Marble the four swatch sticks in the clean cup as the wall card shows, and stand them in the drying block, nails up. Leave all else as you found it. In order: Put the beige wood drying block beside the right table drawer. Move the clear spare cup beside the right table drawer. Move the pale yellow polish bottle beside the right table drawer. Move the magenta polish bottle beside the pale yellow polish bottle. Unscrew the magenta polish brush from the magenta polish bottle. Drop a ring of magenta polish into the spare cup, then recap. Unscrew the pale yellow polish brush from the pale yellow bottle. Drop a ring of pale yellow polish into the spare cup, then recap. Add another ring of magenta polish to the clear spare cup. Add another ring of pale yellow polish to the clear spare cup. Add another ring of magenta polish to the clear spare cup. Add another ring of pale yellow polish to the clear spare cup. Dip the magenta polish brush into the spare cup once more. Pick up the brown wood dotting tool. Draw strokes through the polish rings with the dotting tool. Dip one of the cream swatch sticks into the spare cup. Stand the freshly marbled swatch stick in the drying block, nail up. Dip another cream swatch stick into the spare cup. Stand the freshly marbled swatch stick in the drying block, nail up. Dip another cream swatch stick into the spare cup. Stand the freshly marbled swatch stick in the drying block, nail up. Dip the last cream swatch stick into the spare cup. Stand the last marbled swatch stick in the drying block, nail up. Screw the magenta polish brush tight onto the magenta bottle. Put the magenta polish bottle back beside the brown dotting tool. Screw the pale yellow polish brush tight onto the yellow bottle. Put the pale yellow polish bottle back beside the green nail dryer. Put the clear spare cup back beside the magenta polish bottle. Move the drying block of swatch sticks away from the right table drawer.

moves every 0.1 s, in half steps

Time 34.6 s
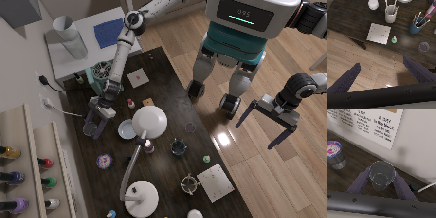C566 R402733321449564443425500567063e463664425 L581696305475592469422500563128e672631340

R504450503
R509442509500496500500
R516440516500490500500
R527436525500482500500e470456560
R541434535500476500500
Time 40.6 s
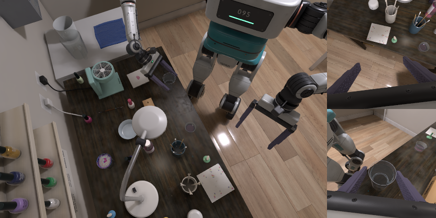C566 R503736391568564465455499411086e454655480 L581696305475591468422500563128e672631340

hold
hold
R491490505
R477478511
R462464519
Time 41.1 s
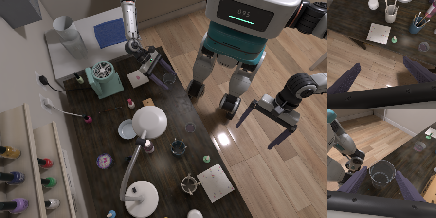C566 R502734392568564465455500411086e455654482 L581696305475591469422500563128e672631340

R451452525502502500500
R449440523506508501500
R454428518514516502460
R461410509527530505460
R464394503537542505460
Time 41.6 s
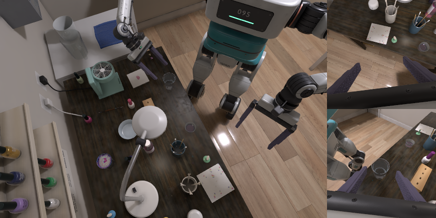C566 R488715398562569464444508418084e459648493 L581696305475591468422500563128e672631340

R458390501541550507460
R444396501541556507471
R418414503537560505500
R393438502533562506500
R377466502525558507500
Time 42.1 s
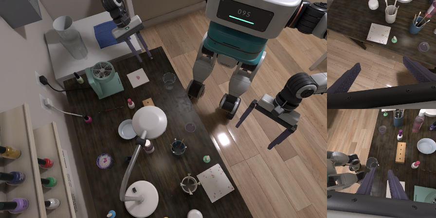C566 R472691398541584465413524458038e459646494 L581696305475591468422500563128e672631340

R369488501519554508500
R367500503517550506500
R367504503515550506500
R365506503515550508500
R364506506515548510500e486490455 Le500502500
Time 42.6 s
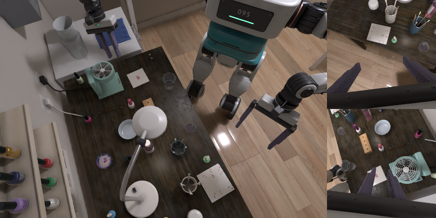C566 R437688399518592466403522509034e456646486 L581696305475591468422500563128e672631340

R366506505515548510500e485486449
R364504506513550510500e486486441
R366510505515552510500
R368518505514556512500
R382546505510564515500
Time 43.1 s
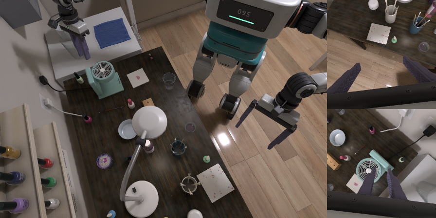C566 R401689401497597475417512555034e452642469 L581696305475591468422500563128e672631340

R396576507505572520500
R420596506501570522500
R444598503499562522500
R462586499498544516500
R473570495497524508500
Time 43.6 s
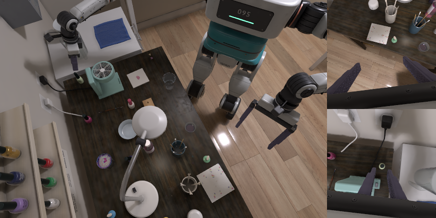C566 R378712402470595488465500594034e452648463 L581696305475591468422500563128e672631340

R483550496499508504500
R490532499
R496514499
R498504498
hold
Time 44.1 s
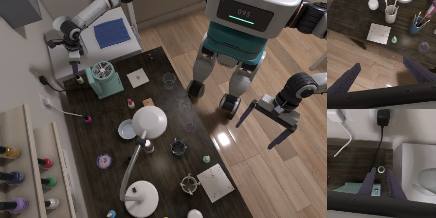C566 R376720402468594489468500595034e452651461 L581696305475591468422500563128e672631340

hold
hold
hold
hold
hold
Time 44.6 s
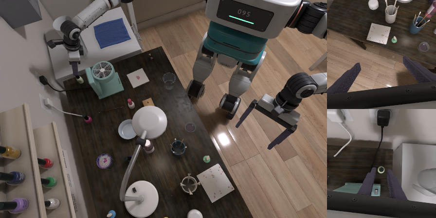C566 R376720402468594489468500595034e452651461 L581696305475591468422500563128e672631340

hold
hold
R498514500
R494526501
R492534499
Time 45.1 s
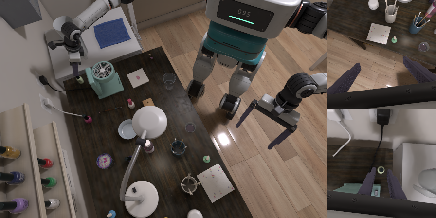C566 R375722402468594489468500595034e452652460 L581696305475591468422500563128e672631340

R489536495
R491530495
R492522497
R496512499
R498504500500502500476
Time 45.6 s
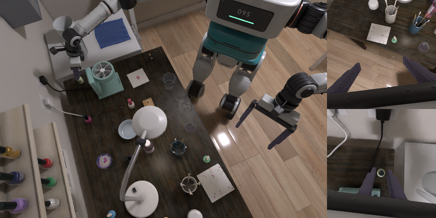C566 R373729401468594489468500595034e452655455 L581696305475591468422500563128e672631340

hold
hold
hold
hold
hold
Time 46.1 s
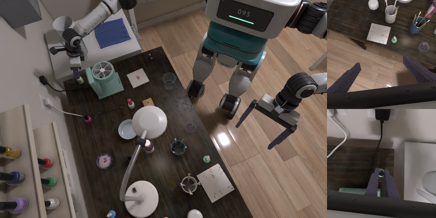C566 R373729401468594489469500595015e452655455 L581696305475591468422500563128e672631340

R500498500
R500484500500500500494
R500466500
R502442500500498500500
R504422499500496500500
